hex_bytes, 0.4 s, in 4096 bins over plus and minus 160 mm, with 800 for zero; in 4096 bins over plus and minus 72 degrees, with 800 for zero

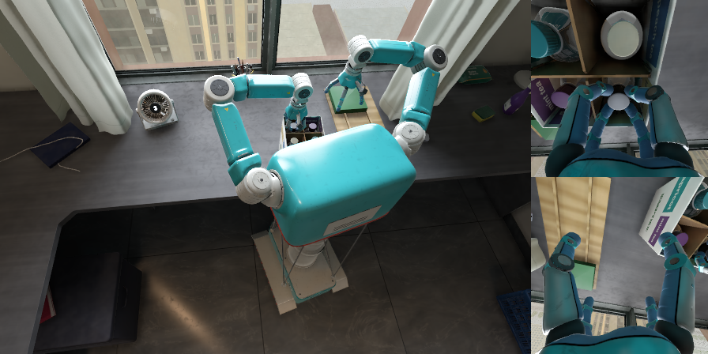R 344 853 866, 1 100 0, -91 1 40, 126, tips 0 -71 123, 71 0 123, 0 71 123, -71 0 123. L 152 945 788, 0 100 2, -67 1 -74, 26, tips 0 19 124, 21 0 123, 0 -21 123, -19 0 123. Base. Camera 1930, 3 87 50, 100 -4 0

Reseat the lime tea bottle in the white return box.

8008008008008008000008008008008008008008008008008008008008017FC744800800800E8E800800800800800800800800800800800800800800800
